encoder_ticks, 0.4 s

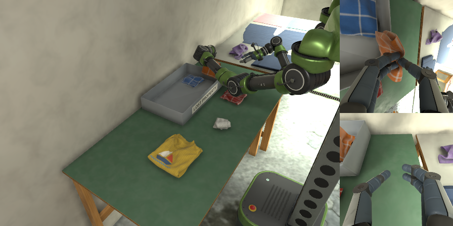R joints 45 12 105 64 -104 45, 575 -461 131, 82 -1 -57, 4 -100 8, 25, tips 0 -21 146, 12 21 146, -12 21 147. L joints -25 51 50 68 -67 98, 706 -242 180, 15 -57 -81, -12 -82 56, 0, tips 0 12 144, 12 -1 145, -12 -1 146. Torso joints 558. Base. Camera -27 1161 1004, 48 -61 -62, -81 -59 -4
2555,2188,3245,2778,868,2555,25,0,-21,146,12,21,146,-12,21,147,1766,2627,2622,2827,1282,3158,0,0,12,144,12,-1,145,-12,-1,146,558,0,0,2048

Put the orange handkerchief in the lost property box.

2555,2188,3245,2777,867,2556,25,0,-22,145,12,20,146,-12,21,146,1766,2624,2558,2855,1305,3090,0,0,0,139,12,9,140,-12,10,141,558,0,0,2048
